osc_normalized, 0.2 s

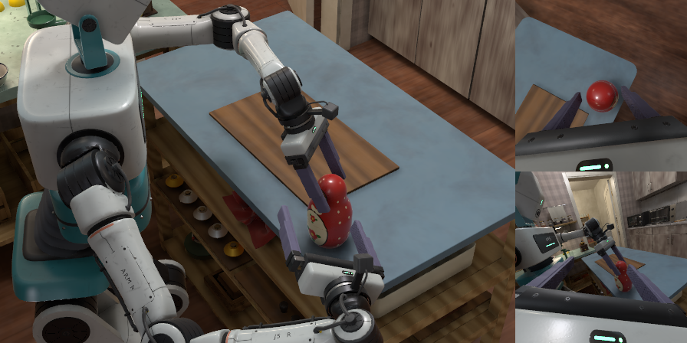R 428 -339 280, 2 100 -7, 92 -5 -39, 128. L 507 -112 139, 35 -21 -91, -53 -85 0, 96. Camera 185 -1261 1214, 11 75 -65, 98 -17 -3

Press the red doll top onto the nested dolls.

[0.000, 0.000, 0.000, 0.000, 0.000, 0.000, -1.00, 0.000, 0.000, 0.000, 0.000, 0.000, 0.000, -0.50]
